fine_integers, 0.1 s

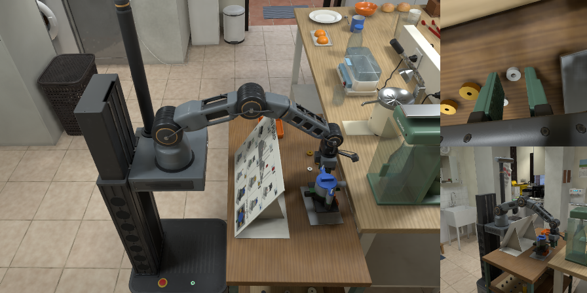R 656 -4 910, 1 0 -100, -6 -100 0, 30. Base. Camera 301 -969 1964, -4 72 -69, 100 2 -4
65617,-431,91005,-31388,987,-172,2970,0,0,0

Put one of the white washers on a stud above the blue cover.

65618,-426,90197,-31385,982,-175,2970,5,0,6
